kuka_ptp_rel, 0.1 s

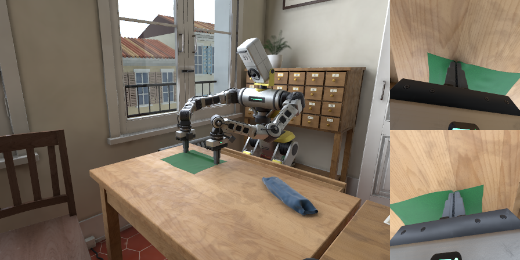R joints 81 28 -87 68 83 -85 -49, 550 -171 753, 0 0 -100, -100 0 0, 2. L joints 60 3 -43 61 40 -107 -53, 548 70 753, 0 0 -100, 100 0 0, 2. Torso joints 275. Base. Camera 1414 860 1210, -65 -72 -24, -74 67 -1

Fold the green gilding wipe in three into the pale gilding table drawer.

R: PTP_REL {A1 0.67, A2 0.34, A3 0.38, A4 0.66, A5 0.26, A6 -0.87, A7 0.26}
R: GRIP(0.0)
L: PTP_REL {A1 0.60, A2 0.04, A3 0.31, A4 0.66, A5 0.29, A6 -1.10, A7 0.31}
L: GRIP(0.0)
